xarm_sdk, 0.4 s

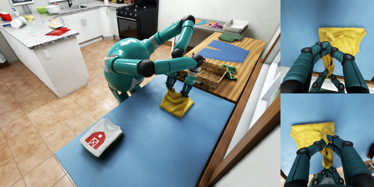R 559 -19 946, 0 -20 -98, 1 -98 20, 0, tips 0 -11 145, 12 3 147, -12 4 146. L 439 -17 946, 4 -19 -98, 7 98 -19, 0, tips 0 6 146, 12 -2 146, -12 -4 147. Base. Camera 813 -716 1574, -52 54 -66, 74 68 -3
right.set_servo_cartesian([558.8, -19.3, 946.2, 168.7, 0.0, 0.4])
right.set_gripper_position(0)
right.move_thumb(0.0, -10.9, 145.1)
right.move_index(11.5, 2.8, 147.0)
right.move_middle(-11.5, 3.9, 146.4)
left.set_servo_cartesian([439.0, -16.9, 946.4, -169.3, 3.2, 176.4])
left.set_gripper_position(0)
left.move_thumb(0.0, 5.6, 145.7)
left.move_index(11.5, -2.0, 145.9)
left.move_middle(-11.5, -4.0, 147.1)
base.move(0.0, 0.0, 0.0)

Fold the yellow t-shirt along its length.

right.set_servo_cartesian([558.8, 7.1, 919.4, 166.2, -0.2, -0.1])
right.move_thumb(0.0, 13.5, 131.5)
right.move_index(11.5, -17.6, 135.5)
right.move_middle(-11.5, -15.1, 136.2)
left.set_servo_cartesian([438.6, 11.5, 919.1, -167.0, 3.2, 176.4])
left.move_thumb(0.0, -20.0, 129.8)
left.move_index(11.5, 15.8, 136.1)
left.move_middle(-11.5, 17.7, 135.1)
base.move(0.0, 0.2, 0.0)
